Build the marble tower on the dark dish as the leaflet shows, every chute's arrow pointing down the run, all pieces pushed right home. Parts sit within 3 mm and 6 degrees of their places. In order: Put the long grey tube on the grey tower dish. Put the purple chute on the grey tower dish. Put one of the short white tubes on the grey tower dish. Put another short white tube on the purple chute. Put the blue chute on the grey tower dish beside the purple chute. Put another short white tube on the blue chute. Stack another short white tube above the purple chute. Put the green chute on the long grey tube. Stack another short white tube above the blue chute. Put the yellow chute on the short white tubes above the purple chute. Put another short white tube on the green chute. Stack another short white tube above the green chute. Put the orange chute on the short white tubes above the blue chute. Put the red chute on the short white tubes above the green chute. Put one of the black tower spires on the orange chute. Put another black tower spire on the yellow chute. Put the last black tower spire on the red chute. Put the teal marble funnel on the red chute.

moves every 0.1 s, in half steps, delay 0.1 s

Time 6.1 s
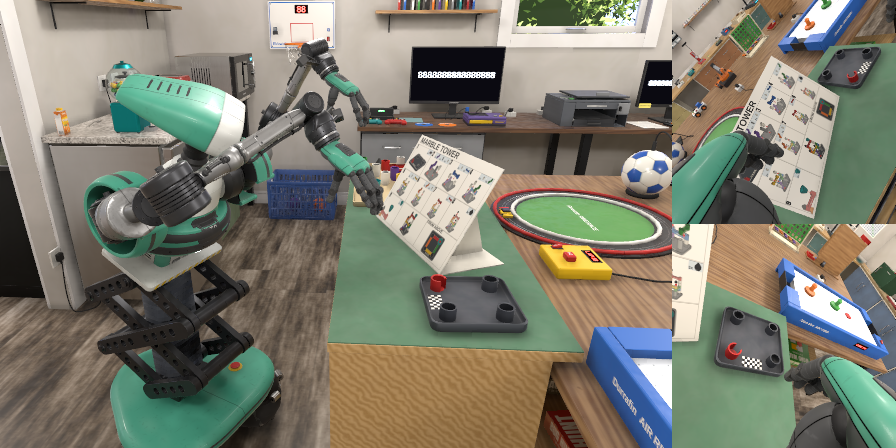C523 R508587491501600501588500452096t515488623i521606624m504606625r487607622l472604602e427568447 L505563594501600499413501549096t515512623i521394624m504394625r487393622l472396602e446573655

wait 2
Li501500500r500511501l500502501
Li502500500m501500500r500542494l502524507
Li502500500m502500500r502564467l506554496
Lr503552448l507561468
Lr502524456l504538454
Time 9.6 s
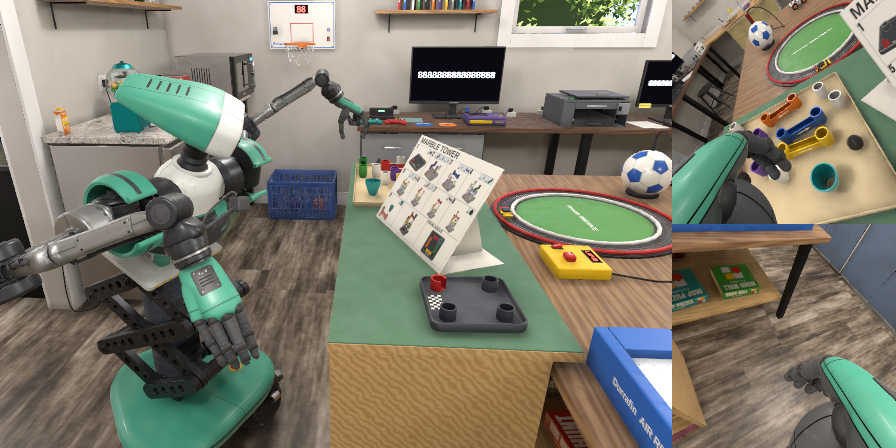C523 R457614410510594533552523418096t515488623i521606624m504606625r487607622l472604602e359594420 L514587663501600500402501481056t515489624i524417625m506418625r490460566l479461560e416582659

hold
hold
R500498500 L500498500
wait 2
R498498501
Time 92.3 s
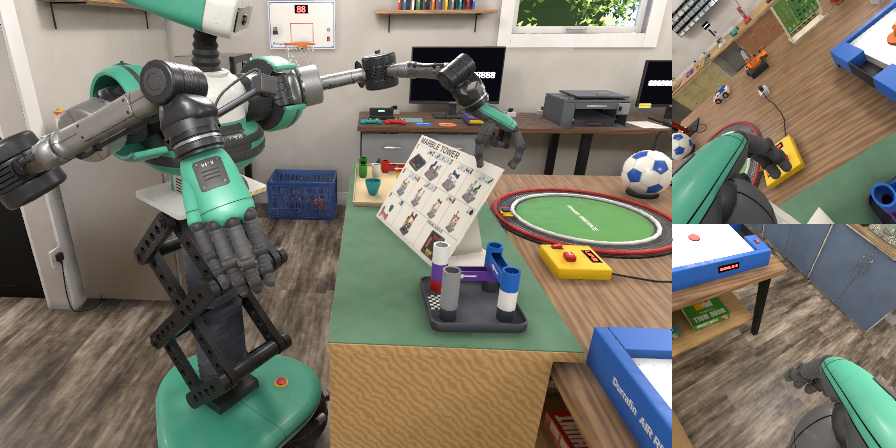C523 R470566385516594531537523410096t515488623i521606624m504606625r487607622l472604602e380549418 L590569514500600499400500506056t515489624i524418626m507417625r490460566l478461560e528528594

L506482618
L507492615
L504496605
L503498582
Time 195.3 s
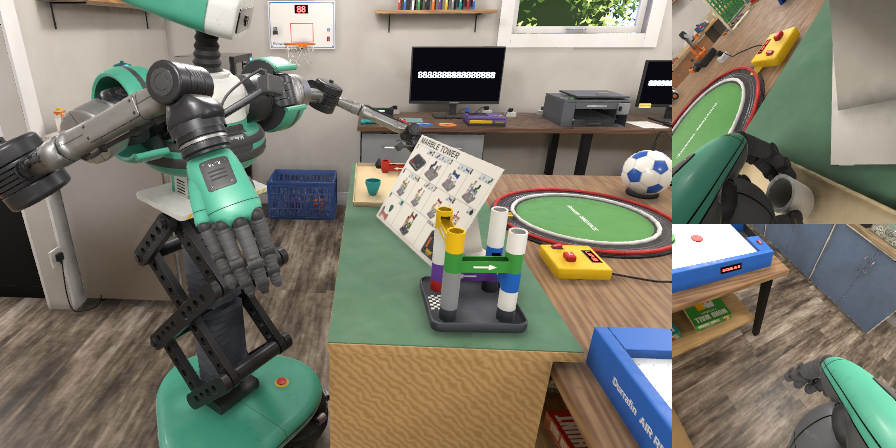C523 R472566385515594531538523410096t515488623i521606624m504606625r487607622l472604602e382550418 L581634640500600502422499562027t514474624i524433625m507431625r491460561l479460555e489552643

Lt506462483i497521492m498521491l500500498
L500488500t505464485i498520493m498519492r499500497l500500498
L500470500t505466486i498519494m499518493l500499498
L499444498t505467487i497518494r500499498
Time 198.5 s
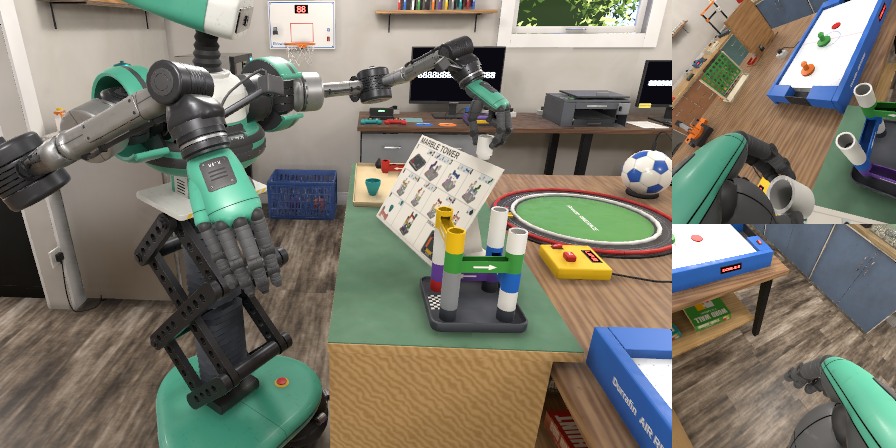C523 R472566385515594531538523410096t515488623i521606624m504606625r487607622l472604602e382549418 L586563512499600500422499563027t514474624i525433625m505432625r490457556l478458551e528539598

L504514375
L504514375e513492389
L506516374t504469488e502490386
L506514379e491492381
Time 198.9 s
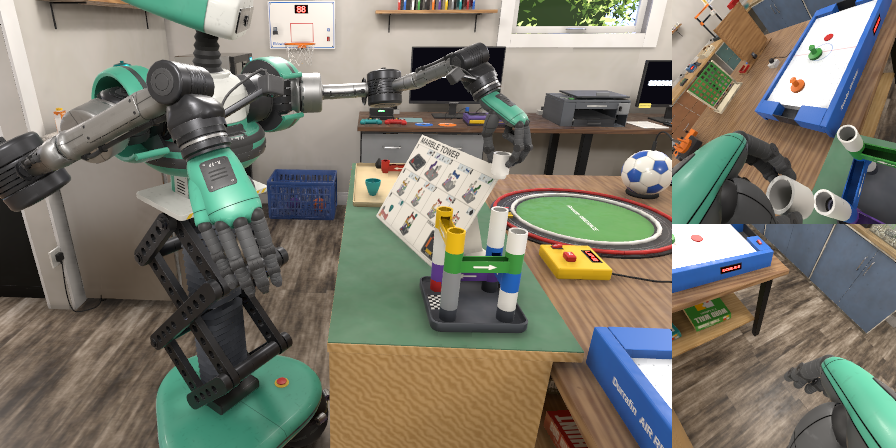C523 R472566385515594531538523410096t515488623i521606624m504606625r487607622l472604602e382550418 L586567484498600500422499563027t513475624i525433625m505432625r490457556l478458551e531538573

L506516381e479492377
L506512396
L504510418t505468488
L504506447
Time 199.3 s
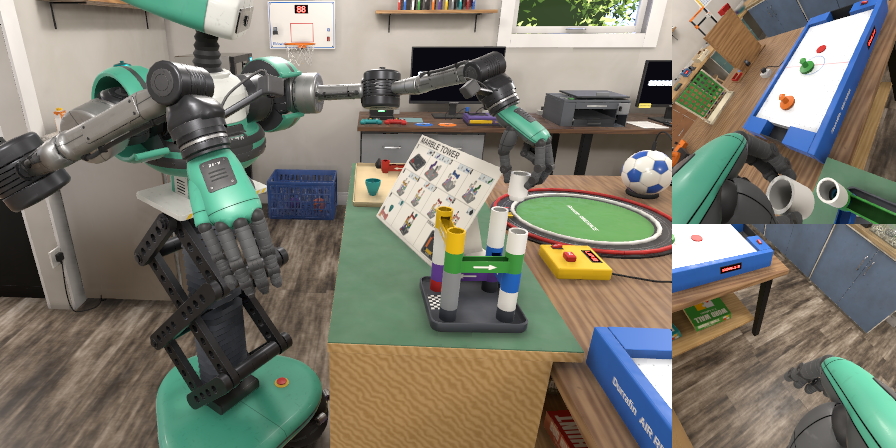C523 R472566385515594531538523410096t515488623i521606624m504606625r487607622l472604602e382549418 L587570461498600500422498563027t513474624i525433625m505432625r490457556l478458551e524536548

L503504479
Lt505471490i497516495m500515494
Lt504477493i497513496m501512495
hold
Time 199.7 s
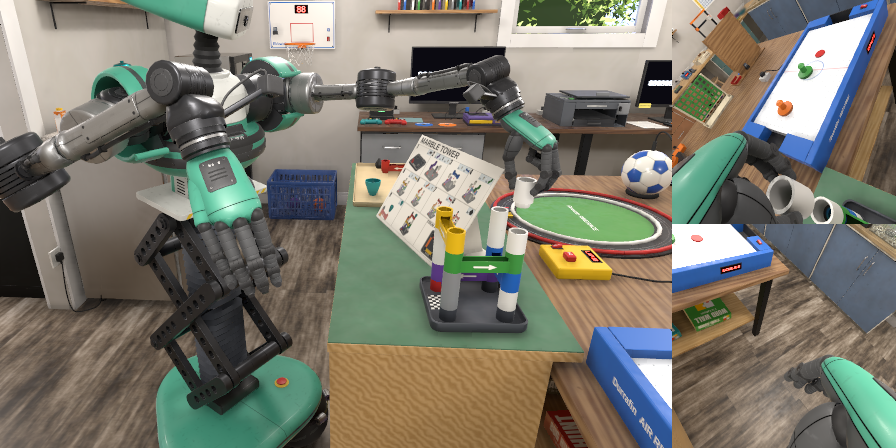C523 R472566385515594531538523410096t515488623i521606624m504606625r487607622l472604602e382549418 L587571458499600500422499563027t514475624i524433625m506432625r490457556l478458551e522536544

hold
L498518501499500498500t503475492
L498538501t503473492i498514496m499513496
L501548502t503471490i497516495m499515495
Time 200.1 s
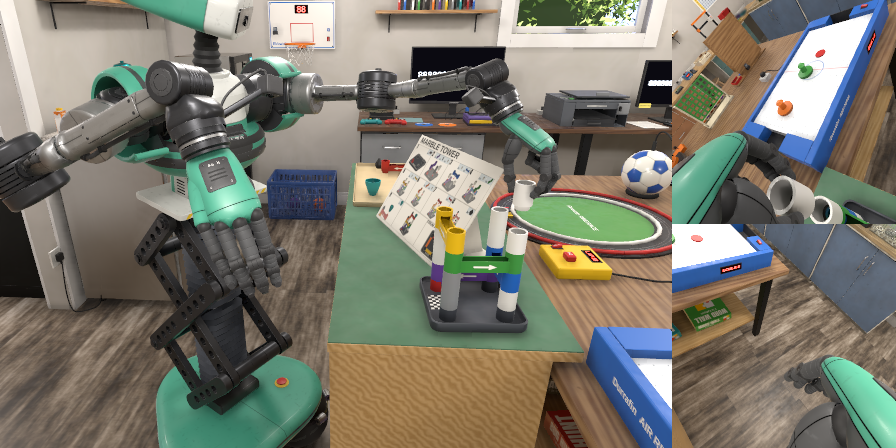C523 R472566385515594531538523410096t515488623i521606624m504606625r487607622l472604602e381549418 L587575458500600499422500563028t515475624i524433625m507432625r490457556l478458551e524538546

L501544502t504469489i497517495m499515494
L498538501m500516494
L500530500t504468489
L500522500t504468488i498517494m500516493
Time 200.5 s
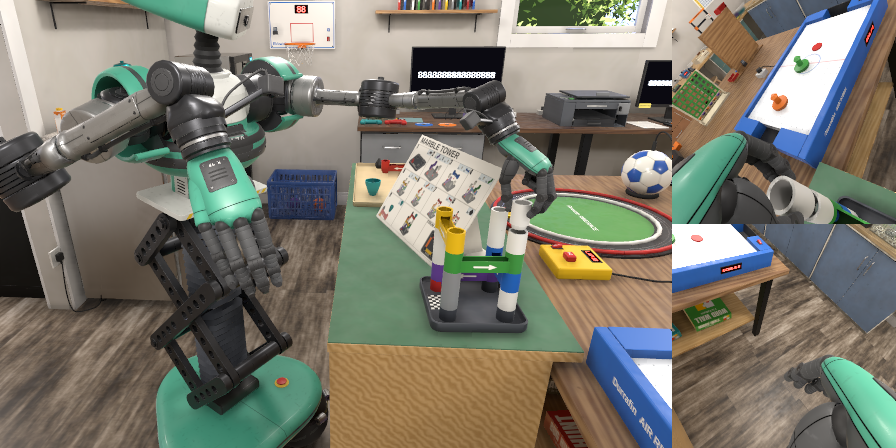C523 R472566385515594531538523410096t515488623i521606624m504606625r487607622l472604602e382549418 L587583459500600499422500563028t515475624i524433625m507432625r490457556l478458551e524542547

L500516500
L500512500
L500510500
hold
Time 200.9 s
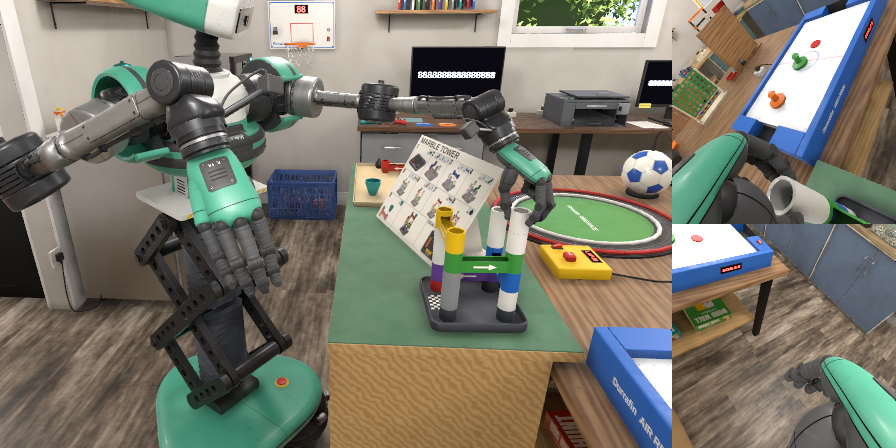C523 R472566385515594531538523410096t515488623i521606624m504606625r487607622l472604602e382549418 L587586459500600499422500563027t515475624i524434625m507433625r490457556l478458551e524544547

L498504501502500499500t504465487i497518494m499517493
Lt505462484i497520493m499518492
L500504500500500500500t505463485
Lt505464486i496519494
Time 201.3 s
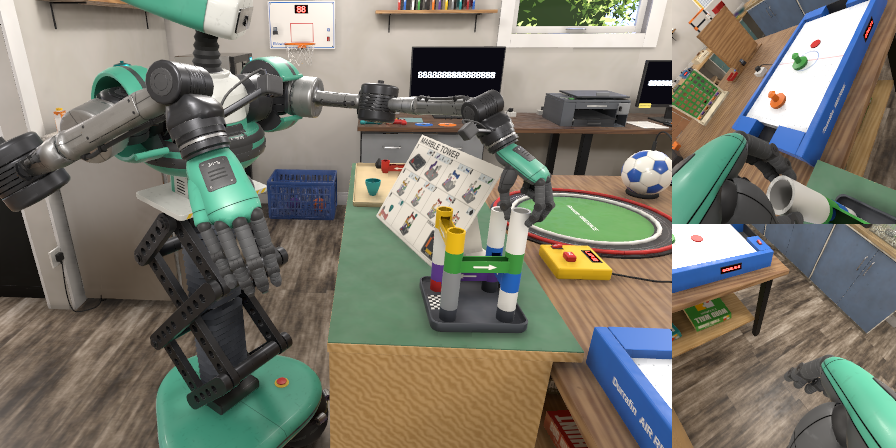C523 R472566385515594531538523410096t515488623i521606624m504606625r487607622l472604602e382549418 L587586458500600499422501563027t514475624i525434625m506433625r490457556l478458551e524544547

Lt505468488i496517494m499516493
L501502502t502485496i498508498m500507498
Lt501500500i501500500m501500500
L501500502t500501500i501499500m501499500
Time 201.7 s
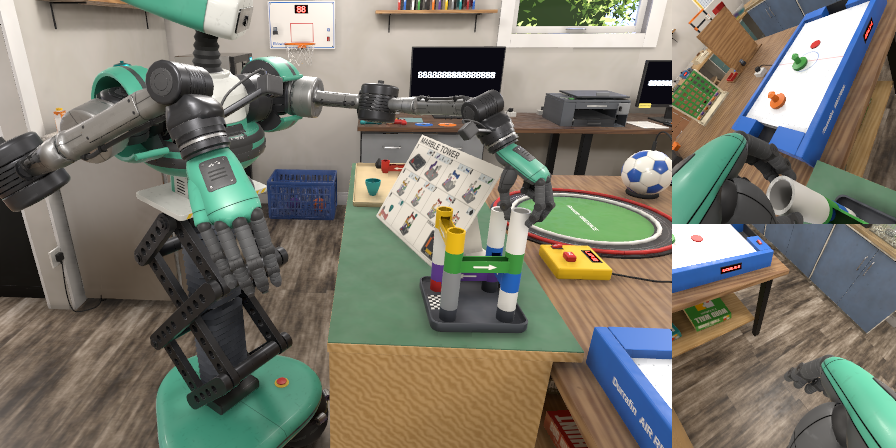C523 R472566385515594531538523410096t515488623i521606624m504606625r487607622l472604602e382549418 L587586459500600499422501563031t514477624i525432626m507431625r490457556l478458551e524544547

Lt500501500i501498500m500498500
L500498500t500501500i500498500m500498500
L500494500t500503500i500496500m500497500
L499474503t501509500i499491500m500491500r500502504l501502503
L499448506t501512500i499487500m500487500r500501503l500501503
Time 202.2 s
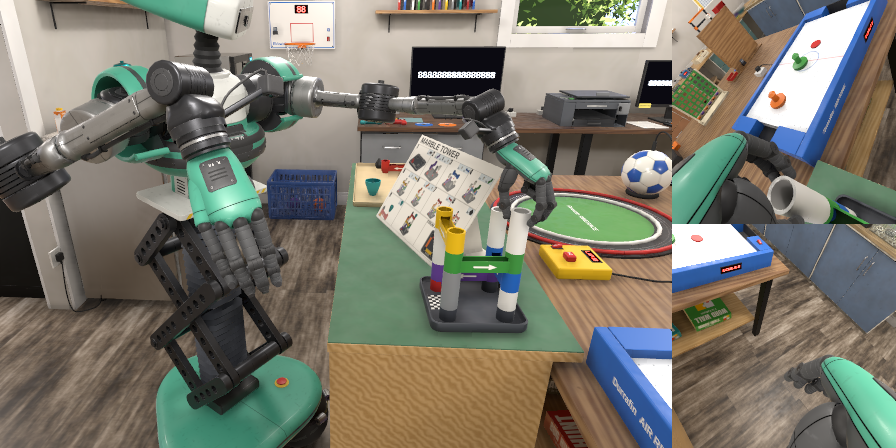C523 R472566385515594531538523410096t515488623i521606624m504606625r487607622l472604602e382549418 L587584459500600499422500563039t514481624i526427626m507427625r490457556l478458551e524543547

L502438532500496500500t501509500m500490500r500502507l500501504e512472533
L503446567500492500500i499494500r500501504l500501502e526478572
L504462600500488500500r500500504l501503504e531490602
L507474620501486502500r500500502l501502503e524498613
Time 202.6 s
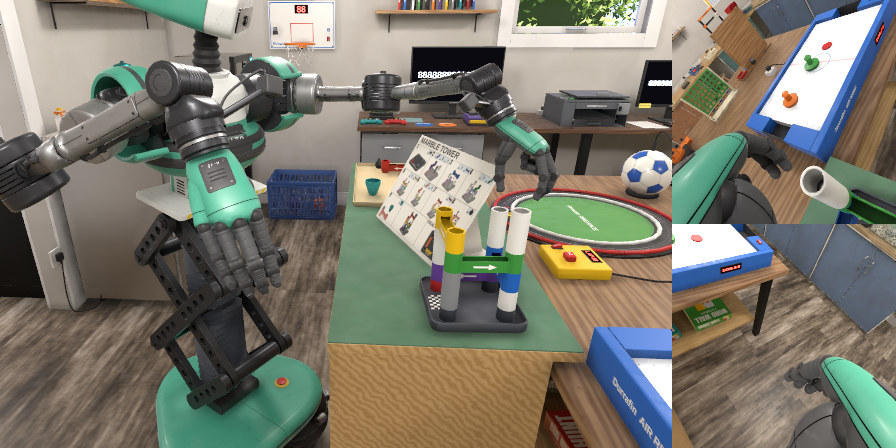C523 R472566385515594531538523410096t515488623i521606624m504606625r487607622l472604602e381549418 L588573471501600499419501559058t515489624i524417626m507417625r490459563l478461556e529539561

L507484627501484502500r500500502l501500504e515502614
L505488628501484502500r500500502l500500502e504506615
L504488626501484502500r500500502l500500501e495502609
L504490626499484503500r500501501
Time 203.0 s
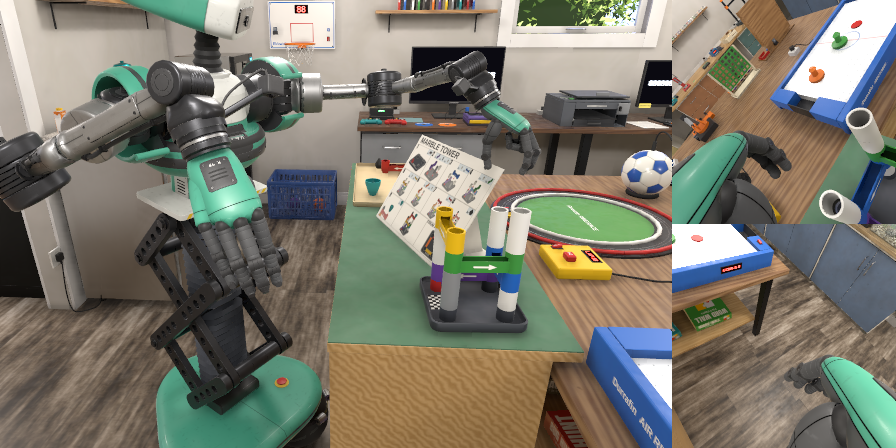C523 R472566385515594531538523410096t515488623i521606624m504606625r487607622l472604602e382549418 L589569499501600499413502549058t515490624i524417626m507417625r490459565l479461559e530539586

L505494628501484502500r500501501
L508496629501486502500
L507498627501486502500
L505500628501484502500
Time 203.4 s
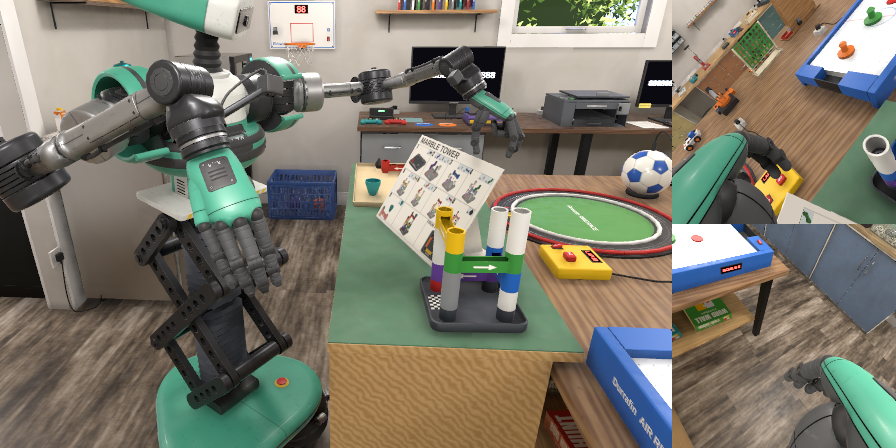C523 R472566385515594531538523410096t515488623i521606624m504606625r487607622l472604602e382550418 L591568526501600499408502538058t515490624i524417626m507417625r490460566l479461559e525541607

L505500628501484502500
L506502625501484502500
L506504625501484502500
L506502625501486502500
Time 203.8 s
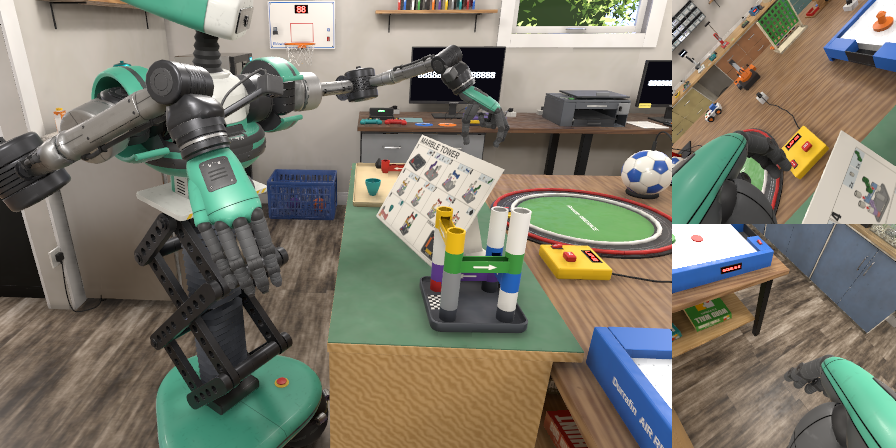C523 R472566385515594531538523410096t515488623i521606624m504606625r487607622l472604602e382550418 L593568554501600500404501527058t515490624i524417626m507417625r490460566l479461559e514540624

L506504625501486502500
L506504625500484500500
L506504625500484500500
L506506625500484500500
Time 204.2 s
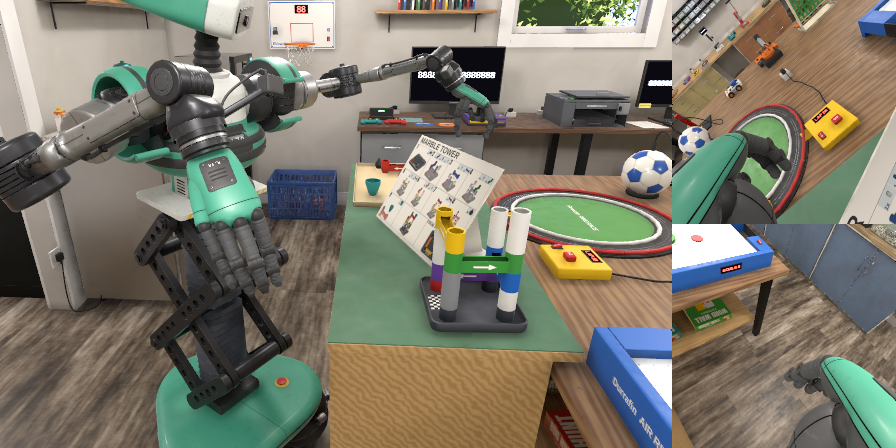C523 R472566385515594531538523410096t515488623i521606624m504606625r487607622l472604602e382550418 L594569582501600500401501515058t515490624i524417626m507417625r490460566l479461559e502539636

L506506625500484500500e454500532
L506508625500484500500e462506525
L506520623501486502500
L507538615501486502500
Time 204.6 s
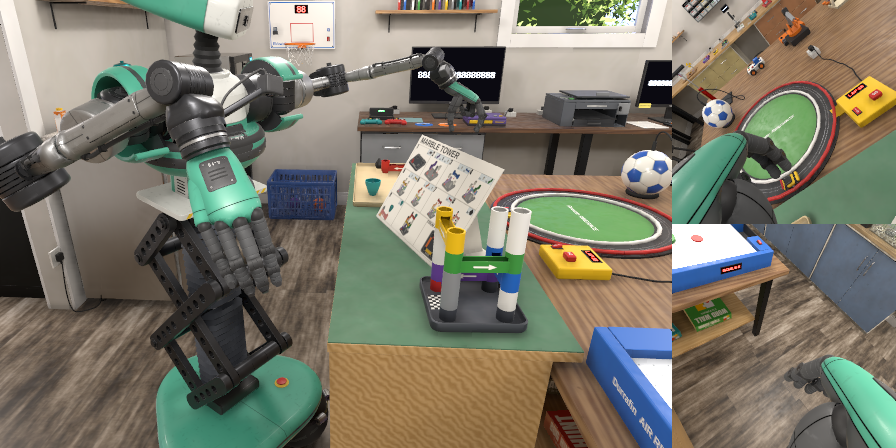C523 R472566385515594531538523410096t515488623i521606624m504606625r487607622l472604602e381549418 L595571610501600500400501504058t515490624i524417626m507417625r490460566l479461559e493539642

L505554609500486500500
L504566605500486500500
L505572602502488499500
L506572599502488499500
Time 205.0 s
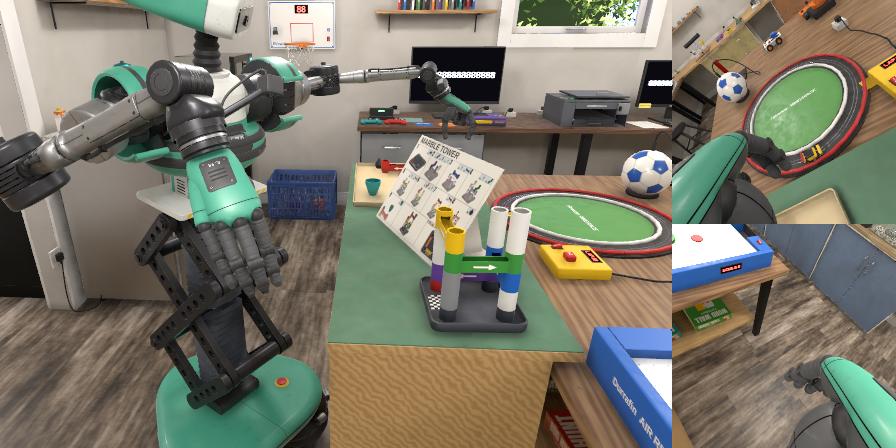C523 R472566385515594531538523410096t515488623i521606624m504606625r487607622l472604602e381549418 L597585633501600500400501494058t515490624i524417626m507417625r490460566l479461559e488539644

L504570598500488500500
L505570595500488500500
L505562583502490499500
L503550567501492497500
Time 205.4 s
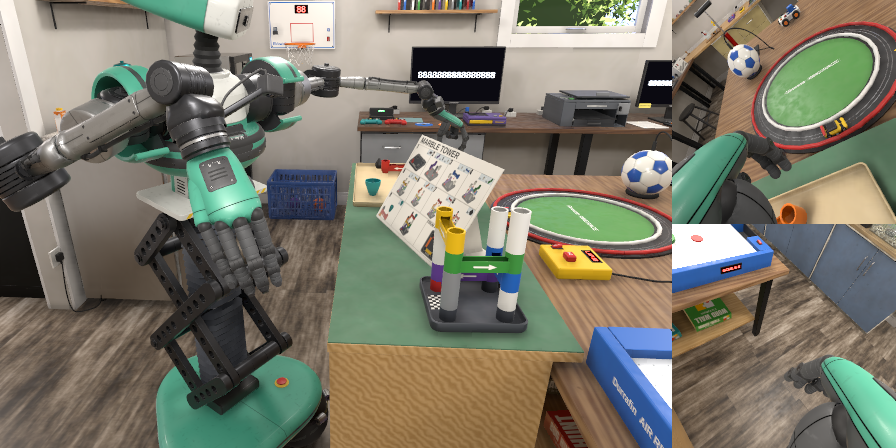C523 R472566385515594531538523410096t515488623i521606624m504606625r487607622l472604602e381549418 L598600654500600501401500485058t515490624i524417626m507417625r490460566l479461559e490540643

L501530542501494497500
L501510516
hold
hold
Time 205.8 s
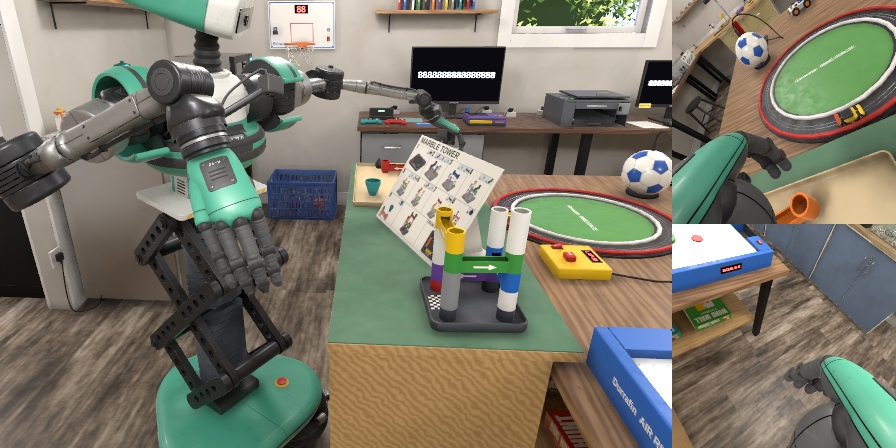C523 R472566385515594531538523410096t515488623i521606624m504606625r487607622l472604602e381549418 L598604659501600501401502483058t515490624i524417626m507417625r490460566l479461559e491541643

hold
hold
B498503499
B493510498
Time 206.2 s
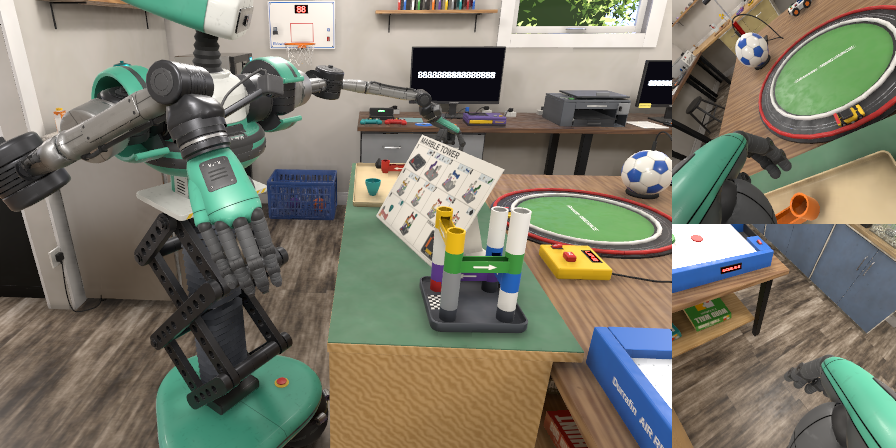C523 R472566385515594531538524410096t515488623i521606624m504606625r487607622l472604602e381549418 L598603659501600501401502483058t515490624i524417626m507417625r490460566l479461559e491541643

B486518497
B481525496
L499504510498500501500 B478530496
B477532495
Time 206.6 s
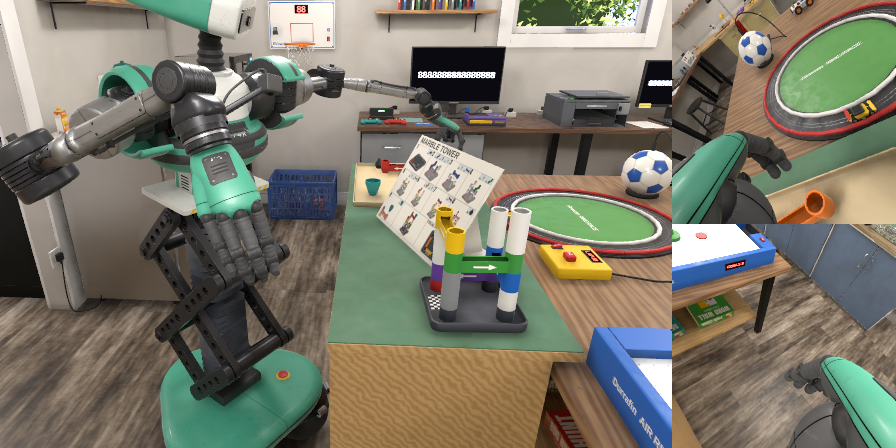C523 R471566398516594531537523410096t515488623i521606624m504606625r487607622l472604602e380549431 L599604671501600501401501484058t515490624i524417626m507417625r490460566l479461559e493541655

B477531495
B480527496
B485521497
B491513498
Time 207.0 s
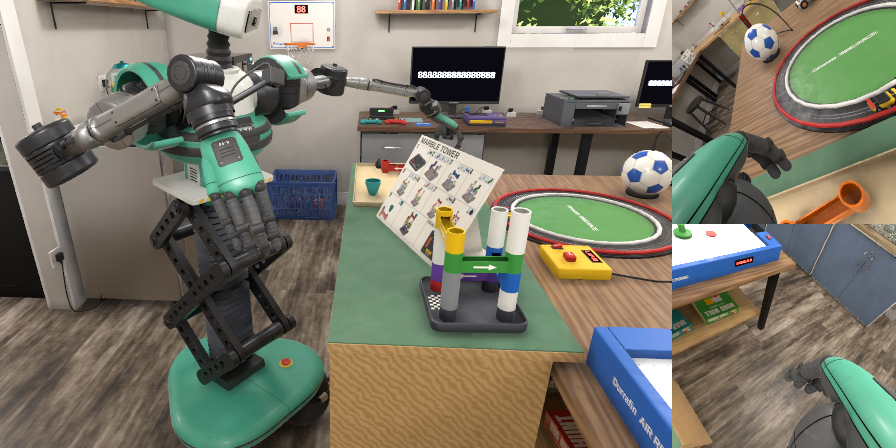C523 R469565412516594530535523409096t515488623i521606624m504606625r487607622l472604602e379549446 L602604683501600501401501485058t515490624i524417626m507417625r490460566l479461559e495541668

hold
hold
hold
hold
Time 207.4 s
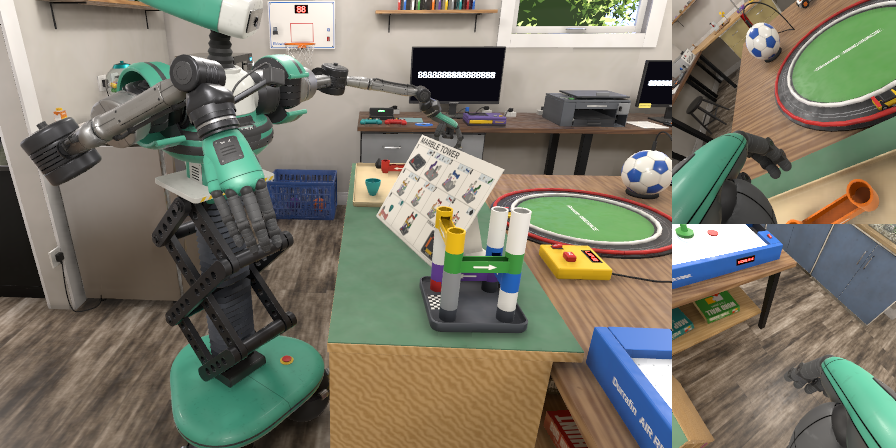C523 R469566412516594531535524409096t515488623i521606624m504606625r487607622l472604602e379549448 L602603683501600501401501485058t515490624i524417626m507417625r490460566l479461559e495541670

hold
hold
hold
L499498498
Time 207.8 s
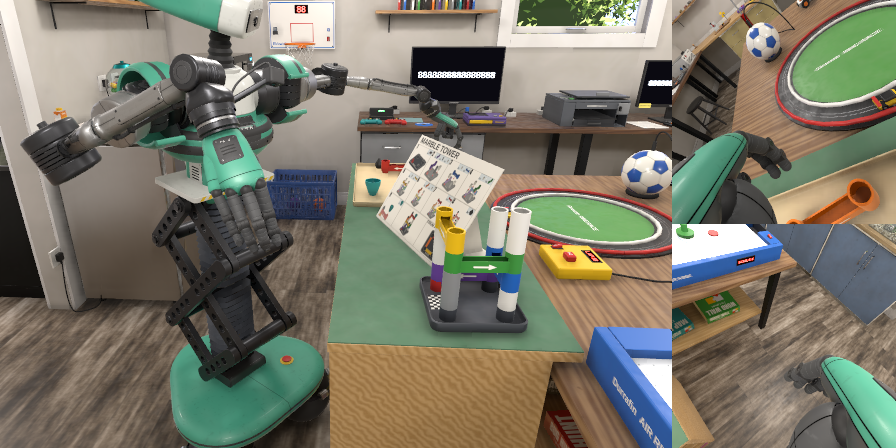C523 R470566413516594530535523409096t515488623i521606624m504606625r487607622l472604602e379549448 L602604684501600501401501485058t515490624i524417626m507417625r490460566l479461559e495541670

hold
hold
L501518502
L501540502
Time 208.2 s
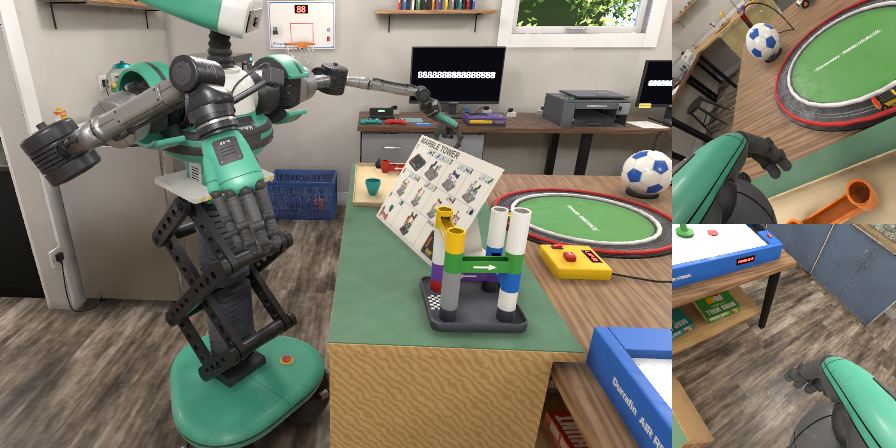C523 R469566413516594530535523409096t515488623i521606624m504606625r487607622l472604602e379549448 L602605684501600501401501485058t515490624i524417626m507417625r490460566l479461559e495541670

L500564500
L500578500
L500568500
L499548503
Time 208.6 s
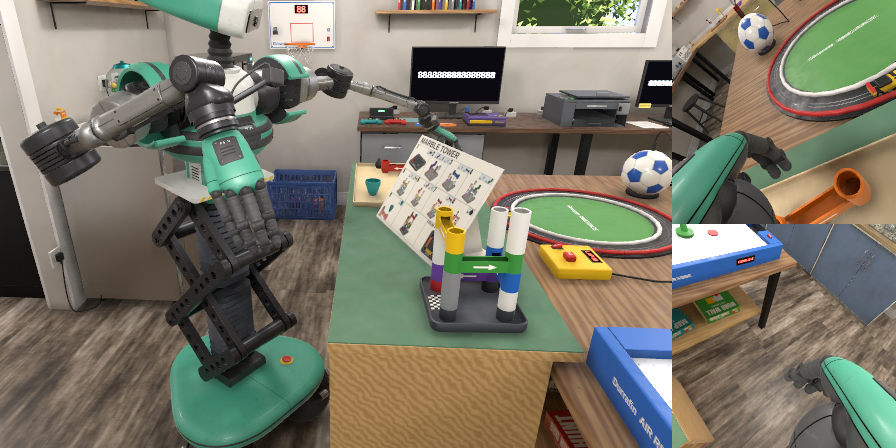C523 R470566413516594531535523409096t515488623i521606624m504606625r487607622l472604602e379549448 L602620684501600501401501486058t515490624i524417626m507417625r490460566l479461559e499543667

L499524503
hold
L498500501
hold
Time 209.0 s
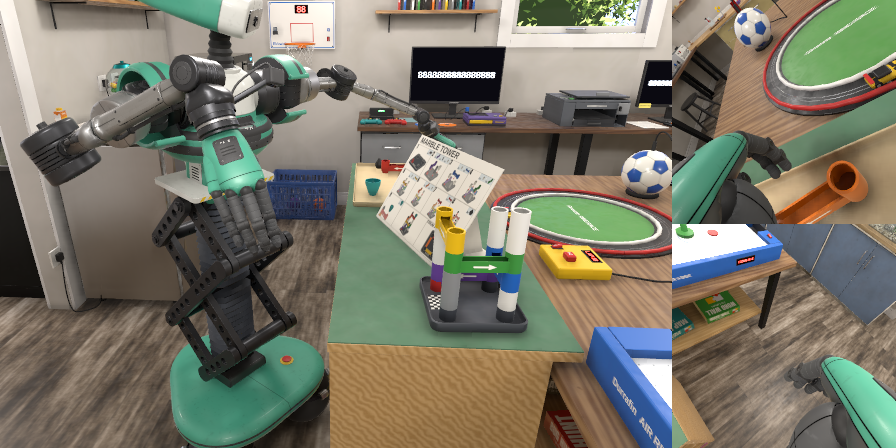C523 R469566413516594531535523409096t515488623i521606624m504606625r487607622l472604602e379549448 L602623684501600501401501486058t515490624i524417626m507417625r490460566l479461559e501543666

hold
hold
L499518498t500494500i500505500m500506500
L499538498t500489500i500511500m500511500
L500544500501500502500t500488500i500512500m500512500
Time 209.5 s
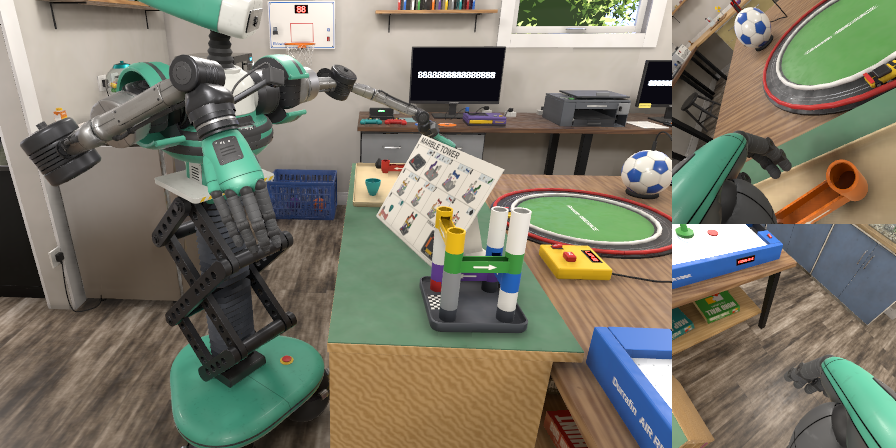C523 R469566413516594530535523409096t515488623i521606624m504606625r487607622l472604602e379549448 L602626684501600501401501485052t515487624i524420626m507420625r490460566l479461559e502544665

L500542500t500489500i500513500m500512500
L500536500t500490500i500511500m500511500
L500528500t500491500i500506500m500506500
L500516500t500496500i500504500m500504500
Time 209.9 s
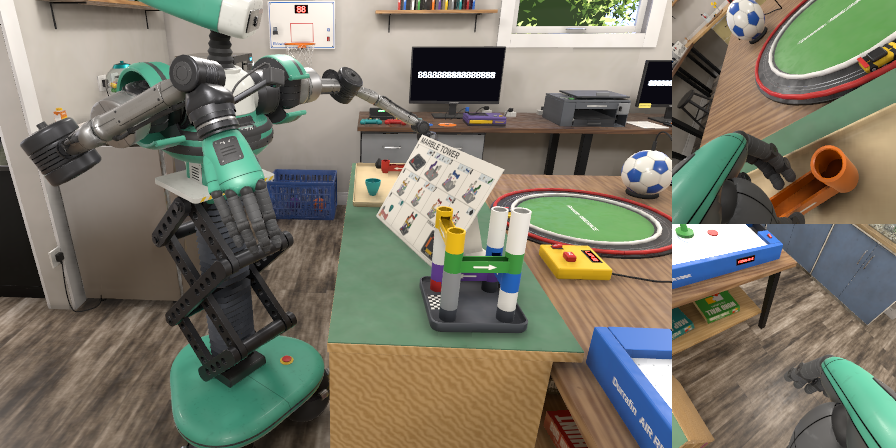C523 R470566413516594530535523409096t515488623i521606624m504606625r487607622l472604602e379549448 L602635684500600502401500486025t515474625i524434626m507434626r490460566l479461559e507546662

Lt501494498i499506498m499505498r500500499
Lt502479493i498513496m499512495r500500497l500499498
Lt504466486i497519493m499517492l501500497
L498502501t504468487i497517494m499515493r500500497l501499497
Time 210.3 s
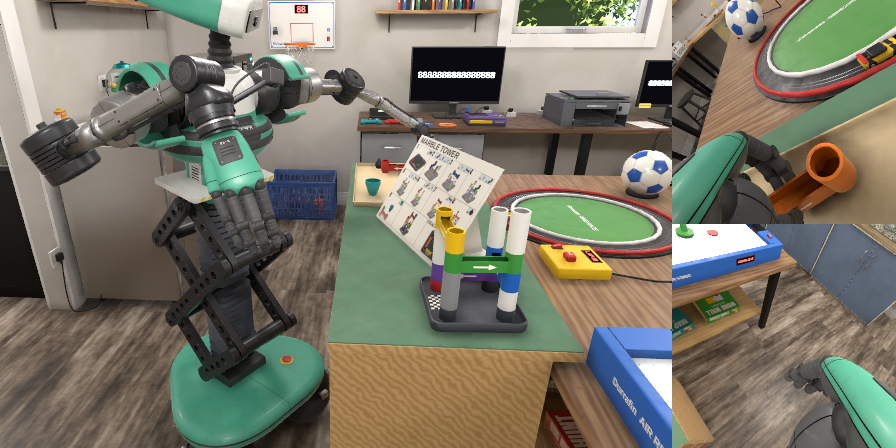C523 R469566413516594531535523409096t515488623i521606624m504606625r487607622l472604602e379549448 L602636684500600502401501485021t515472624i524436625m506436625r490460564l479461557e507546661

Lt504467487i497518494m499517493r500500497l501499497
Lt503468487m499516493r500500497
L500498500t503471489i498517494m499515494r500500497l500500498
L500482500t503474491i498515495m499513495r500500497l500500498
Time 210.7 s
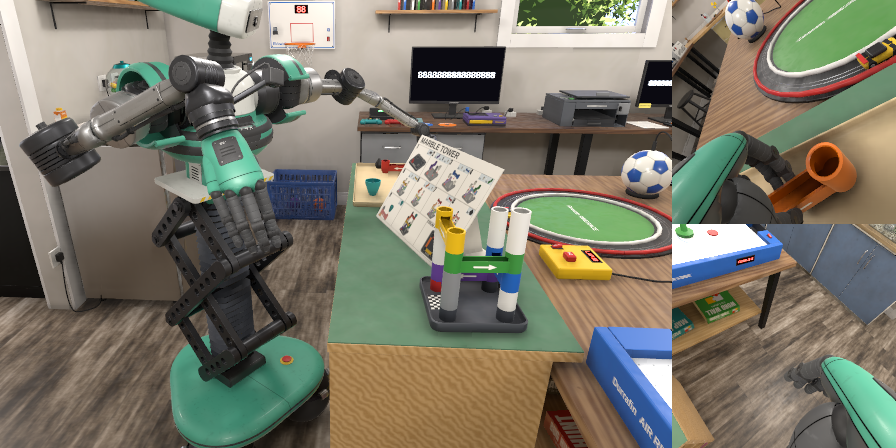C523 R469566413516594531535523409096t515488623i521606624m504606625r487607622l472604602e379549448 L602636684500600502401501486021t515472624i524436626m506436625r490460560l479460554e507546661

L498460497t502477492i498513495m500512495l500500498
L495436482500496500500t502480493i497512496m500511496r500499497l500499498
L493420464500492500500t502483495i498510497m500509497
L491410443500488500500l500499499
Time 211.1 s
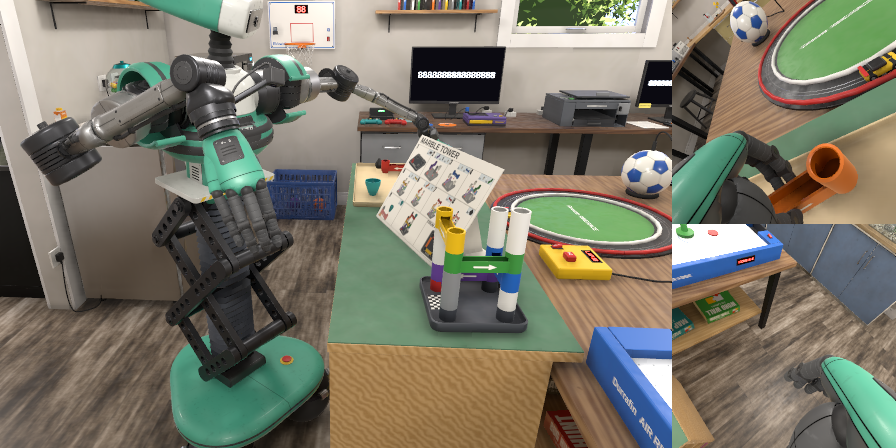C523 R469566413516594530535523409096t515488623i521606624m504606625r487607622l472604602e379549448 L601624680500600501401500483021t515473624i524437625m507436625r490459557l478459552e500542667

L489404426500486500500t502482495r499499499l500499499
L487400415500484500500
L485402412500482500500t502480494i498511497m499509496r500498499
L484404407498482501500t502479494m499510496
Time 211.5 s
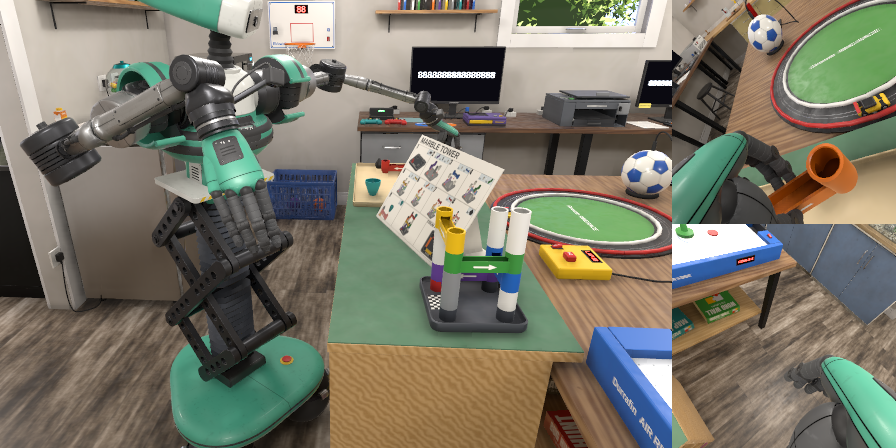C523 R469566413516594530535523409096t515488623i521606624m504606625r487607622l472604602e379549448 L598603662501600502404501471021t515473624i524437626m507436626r490458556l478458551e492537671

L483408406498482501500
L483410406498482501500
L484412403499482503500
L483412401499482503500t502480494
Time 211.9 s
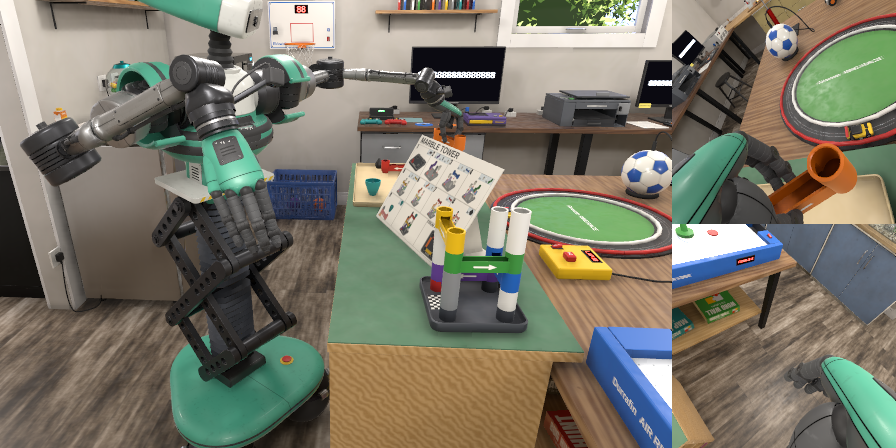C523 R469566413516594530535523409096t515488623i521606624m504606625r487607622l472604602e379549448 L595583642501600501409502458021t515473624i524437626m506437625r490457556l478458551e495536670

L483412401499482503500
L483420398499480503500
L482430392499480503500
L480450382499480503500
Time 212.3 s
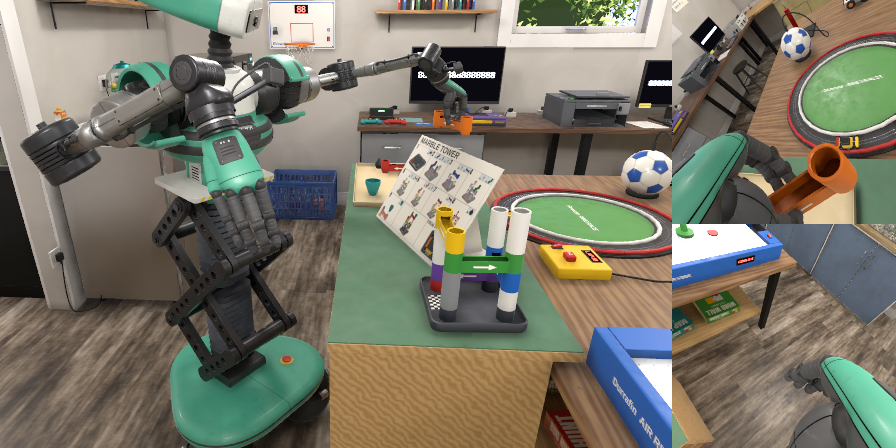C523 R469566413516594530535523409096t515488623i521606624m504606625r487607622l472604602e379549448 L591565620501600500417501444021t515473624i524437626m506437625r490457556l478458551e507539661

L479472373499478503500
L481488388499480503500
L486496416499484503500e548502438
L489498436499488503500e531490453
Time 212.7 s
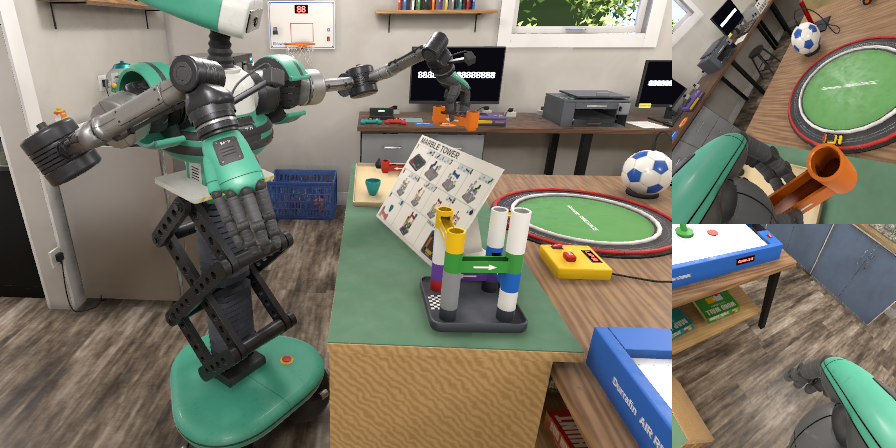C523 R470566412516594531535523409096t515488623i521606624m504606625r487607622l472604602e379550448 L587562597500600500426500432021t515473624i524437626m506437625r490457556l478458551e521541646

L488496441500490500500e524470460
L488498441500490500500e521456462
Re502500499 L489496443500488500500e517454460
L492496459e511470469
